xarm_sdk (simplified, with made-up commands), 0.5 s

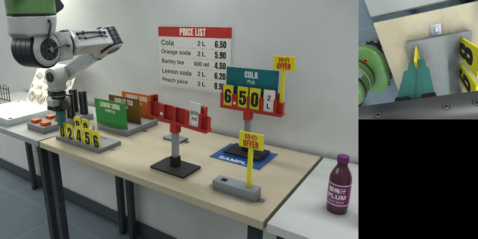R 587 389 901, 0 1 -100, 100 9 0, 4. Base. Camera -177 -1060 1389, 70 65 -30, 67 -74 -2
arm.set_servo_cartesian([587.4, 388.6, 901.2, -179.9, -0.3, 95.1])
arm.set_gripper_position(33)
base.move(0.0, 0.0, 0.0)

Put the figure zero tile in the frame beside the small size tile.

arm.set_servo_cartesian([587.4, 387.8, 933.7, -179.9, -0.3, 95.2])
arm.set_gripper_position(0)
base.move(0.0, 0.1, 0.0)
